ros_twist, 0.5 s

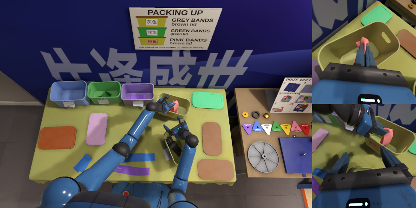R 574 -132 962, 57 54 -61, 69 -73 0, 94. L 727 -113 899, 50 -54 -68, -73 -68 0, 7. Base. Camera 166 -104 2247, 37 7 -93, 18 -98 0

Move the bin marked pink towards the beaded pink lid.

right_twist: {linear: {x: 0.000, y: 0.000, z: 0.000}, angular: {x: 0.00, y: 0.00, z: 0.00}}
right_gripper: {position: 0.094}
left_twist: {linear: {x: 0.000, y: 0.000, z: 0.001}, angular: {x: 0.00, y: 0.00, z: -0.01}}
left_gripper: {position: 0.079}
cmd_vel: {linear: {x: 0.000, y: 0.000}, angular: {z: 0.000}}
